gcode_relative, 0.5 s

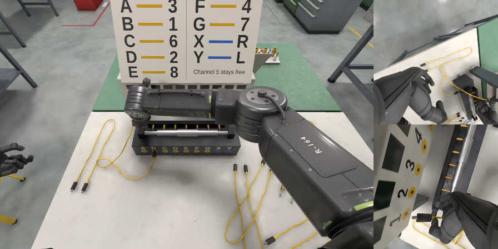R 552 201 186, 52 73 -44, -2 -51 -86, 0, tips 13 30 90, 20 42 92, 6 38 53, -8 36 47, -18 35 43. L 363 442 236, 36 -92 -16, -1 -17 98, 23, tips 13 -15 90, 14 -64 91, 5 -36 63, -8 -34 56, -18 -33 50. Base. Head 0 53. Camera 128 3 675, 61 0 -80, 0 -100 0

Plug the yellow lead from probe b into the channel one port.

T1 G91 G1 X17.6 Y0.1 Z-1.8
T2 G91 G1 X0.0 Y0.0 Z0.0 A0.0 B0.0 C0.0 S23.1
